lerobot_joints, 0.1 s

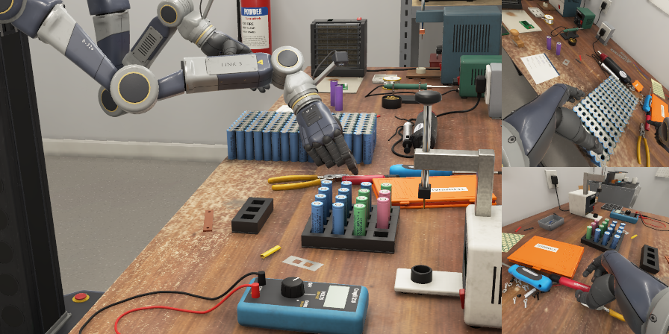R joints -8 54 -22 39 -27 -72 118, 732 -156 41, 52 10 -85, 20 -98 0, 18, tips 15 24 124, 15 69 125, 6 43 74, -10 40 67, -21 39 60. L joints -20 8 -1 126 -15 -88 98, 472 101 154, 55 -59 -59, -50 -80 33, 96, tips 15 12 123, 21 -106 124, 4 -106 125, -13 -107 122, -28 -104 102. Torso joints 518. Camera 890 -1488 495, -25 91 -32, 97 25 -4
{"right_j1.pos": -8.2, "right_j2.pos": 54.2, "right_j3.pos": -21.7, "right_j4.pos": 38.6, "right_j5.pos": -27.0, "right_j6.pos": -72.4, "right_j7.pos": 117.8, "right_grip.pos": 18, "right_thumb_x.pos": 15.1, "right_thumb_y.pos": 23.7, "right_thumb_z.pos": 124.4, "right_index_x.pos": 15.3, "right_index_y.pos": 69.5, "right_index_z.pos": 125.4, "right_middle_x.pos": 6.2, "right_middle_y.pos": 43.3, "right_middle_z.pos": 74.3, "right_ring_x.pos": -9.8, "right_ring_y.pos": 39.9, "right_ring_z.pos": 66.5, "right_little_x.pos": -21.4, "right_little_y.pos": 39.0, "right_little_z.pos": 59.9, "left_j1.pos": -19.5, "left_j2.pos": 8.1, "left_j3.pos": -0.6, "left_j4.pos": 126.5, "left_j5.pos": -15.2, "left_j6.pos": -88.5, "left_j7.pos": 97.5, "left_grip.pos": 100, "left_thumb_x.pos": 15.0, "left_thumb_y.pos": 12.0, "left_thumb_z.pos": 123.1, "left_index_x.pos": 21.1, "left_index_y.pos": -105.6, "left_index_z.pos": 124.2, "left_middle_x.pos": 4.0, "left_middle_y.pos": -106.2, "left_middle_z.pos": 125.3, "left_ring_x.pos": -12.6, "left_ring_y.pos": -106.9, "left_ring_z.pos": 121.5, "left_little_x.pos": -28.2, "left_little_y.pos": -104.4, "left_little_z.pos": 102.2, "t1.pos": 517.9}

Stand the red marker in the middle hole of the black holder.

{"right_j1.pos": -9.0, "right_j2.pos": 55.4, "right_j3.pos": -21.8, "right_j4.pos": 32.7, "right_j5.pos": -27.5, "right_j6.pos": -68.5, "right_j7.pos": 120.6, "right_grip.pos": 19, "right_thumb_x.pos": 15.1, "right_thumb_y.pos": 23.5, "right_thumb_z.pos": 124.4, "right_index_x.pos": 15.1, "right_index_y.pos": 69.8, "right_index_z.pos": 125.4, "right_middle_x.pos": 6.9, "right_middle_y.pos": 43.3, "right_middle_z.pos": 74.5, "right_ring_x.pos": -9.9, "right_ring_y.pos": 40.0, "right_ring_z.pos": 66.6, "right_little_x.pos": -21.3, "right_little_y.pos": 39.0, "right_little_z.pos": 60.0, "left_j1.pos": -19.5, "left_j2.pos": 8.1, "left_j3.pos": -0.6, "left_j4.pos": 126.5, "left_j5.pos": -15.2, "left_j6.pos": -88.4, "left_j7.pos": 97.5, "left_grip.pos": 100, "left_thumb_x.pos": 15.0, "left_thumb_y.pos": 12.0, "left_thumb_z.pos": 123.1, "left_index_x.pos": 21.1, "left_index_y.pos": -105.6, "left_index_z.pos": 124.2, "left_middle_x.pos": 4.0, "left_middle_y.pos": -106.2, "left_middle_z.pos": 125.3, "left_ring_x.pos": -12.6, "left_ring_y.pos": -106.9, "left_ring_z.pos": 121.5, "left_little_x.pos": -28.2, "left_little_y.pos": -104.3, "left_little_z.pos": 102.2, "t1.pos": 517.9}
